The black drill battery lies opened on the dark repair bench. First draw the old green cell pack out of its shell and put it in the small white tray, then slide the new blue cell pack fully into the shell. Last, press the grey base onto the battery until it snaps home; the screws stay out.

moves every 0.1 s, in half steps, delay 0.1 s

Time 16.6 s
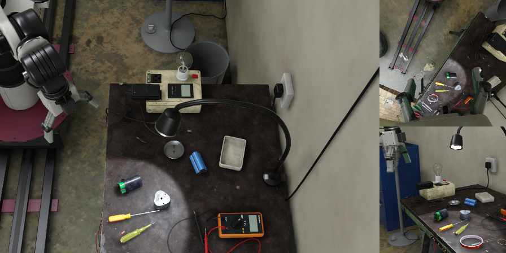C560 R443777407511599500572493569126e370659498

hold
B505500500
B517500500
B533500500
B547500500
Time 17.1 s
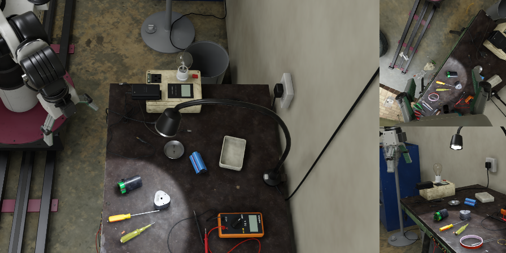C560 R443776403511599499572493569126e370659495

B554500500
B555500500
B549500500
B537500501
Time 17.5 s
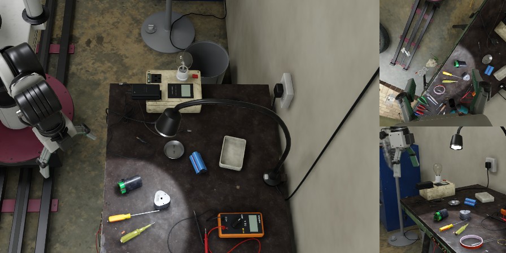C560 R444777380511599500572493569126e371659474

B521500500
hold
hold
hold
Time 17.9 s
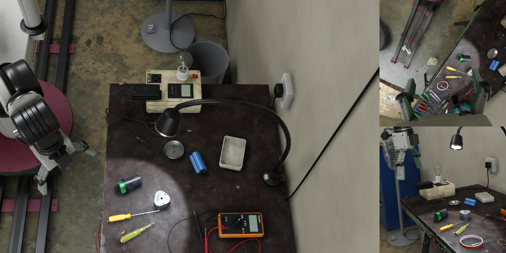C560 R444777372511599500572492569126e372659463

hold
hold
hold
R502506504498492498460
R505514509499482494460
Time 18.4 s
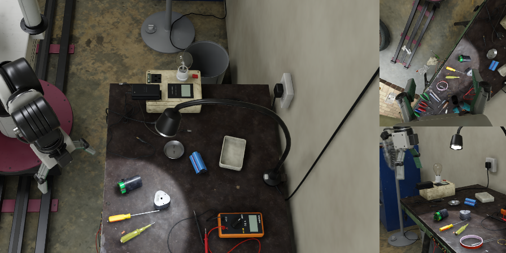C560 R444777373511599500572493569126e372659464

R508526517497466490460
R511534523496454485460
R513544530492442481460
R514550536493434477460
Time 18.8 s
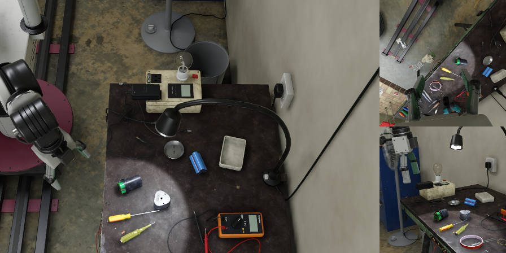C560 R446781375516599500557490581084e372659463

R516554538491428475470
R516556538491426475500
R516556538491424475500
R516556540491424475500
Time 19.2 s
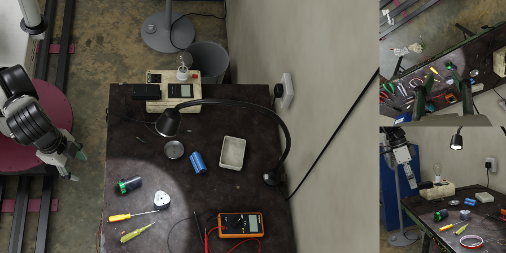C560 R448789381528596504520490597047e372660462

R516556540493424475500
R516554540493426477500
R514550536492432479500
R512542532494442481500
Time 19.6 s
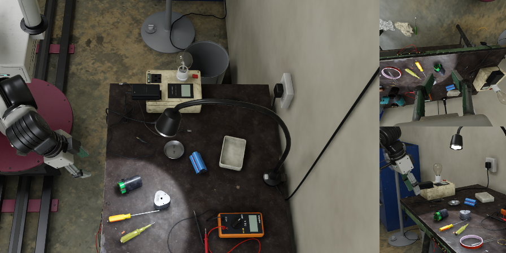C560 R450798388537592514478494597047e375663457

R509534525496454485500
R506524519497468490500
R503514510499480494500
hold
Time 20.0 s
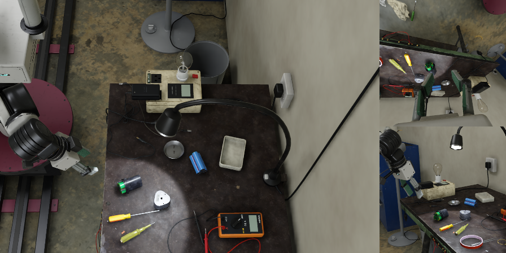C560 R452803391540589520456499590047e378666452

hold
hold
hold
R511512493
R522526484
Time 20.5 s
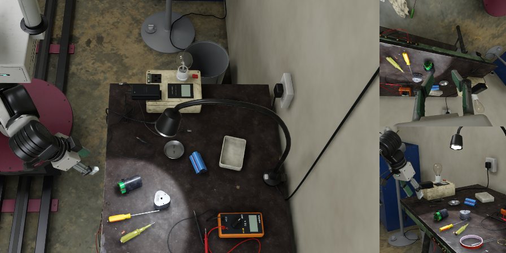C560 R452804392540589522452500588047e378667451

R540546470
R553562458500502500500
R560570452
R562570453
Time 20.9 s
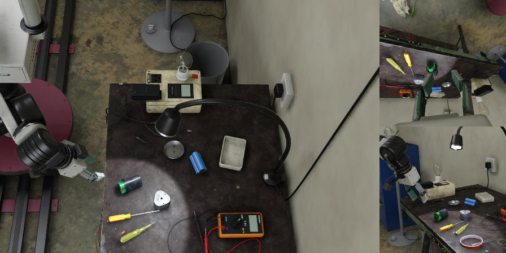C560 R457810388540589522453500588047e383672446

R551558462
R538544470
R522526482
hold
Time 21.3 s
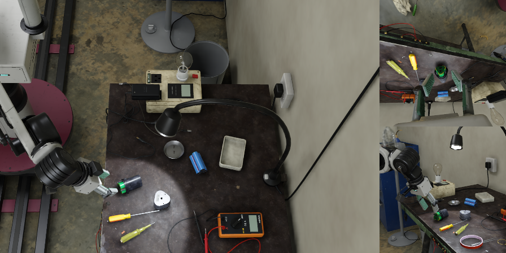C560 R465819382540589522453499588047e390681438

hold
hold
hold
R506512503
R509522507
